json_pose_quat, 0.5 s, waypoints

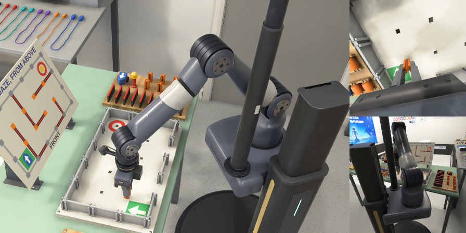R -21 520 47, 0 -1 -100, 84 -54 0, 17. Base. Camera -840 743 1168, 67 -30 -68, -35 -94 7
{"arm": {"position": [-0.021, 0.520, 0.047], "rotation": [0.002, 0.876, 0.482, -0.004], "gripper": 0.017}, "base": [0.000, 0.000, 0.000]}

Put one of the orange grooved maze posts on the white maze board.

{"arm": {"position": [-0.020, 0.520, 0.037], "rotation": [0.002, 0.876, 0.482, -0.003], "gripper": 0.000}}
